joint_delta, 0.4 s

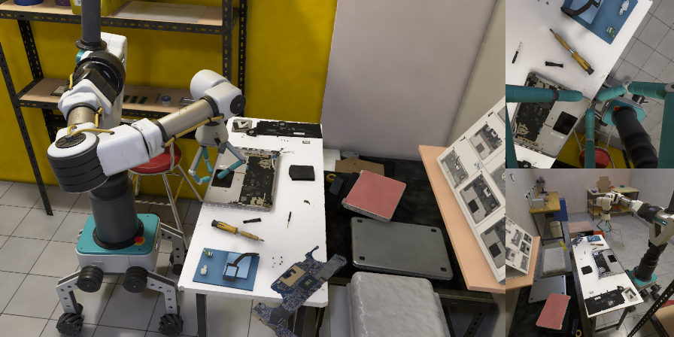R joints 133 80 -115 122 -80 94 51, 401 -313 899, 1 2 -100, -99 15 -1, 25, tips 0 -18 167, 17 10 167, -17 10 167. Torso joints 228. Camera 465 -1292 1668, 4 81 -59, 100 -2 4

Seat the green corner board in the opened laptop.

R463562493488447489220499t500500500i499499500m501499500
